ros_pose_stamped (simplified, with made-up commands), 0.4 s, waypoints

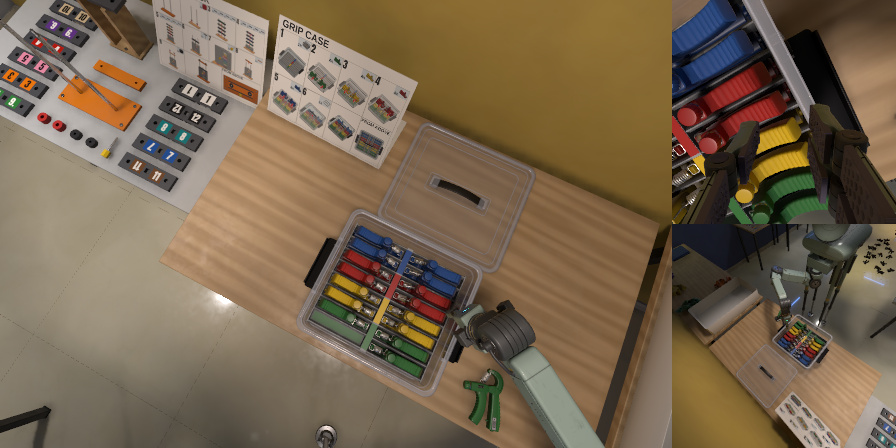R 720 81 177, 5 4 -100, -48 -88 -6, 36. Base. Camera 598 346 1090, 22 12 -97, 46 -89 0
pose: {position: {x: 0.7199, y: 0.0813, z: 0.1766}, orientation: {x: -0.968, y: 0.248, z: -0.020, w: 0.025}}
gripper: {position: 0.0364}
base: {forward: 0.0000, left: 0.0000, turn_left: 0.000}

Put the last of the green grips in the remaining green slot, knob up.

pose: {position: {x: 0.6379, y: 0.0059, z: 0.1557}, orientation: {x: -0.896, y: 0.441, z: -0.040, w: -0.021}}
base: {forward: 0.0001, left: 0.0002, turn_left: 0.000}
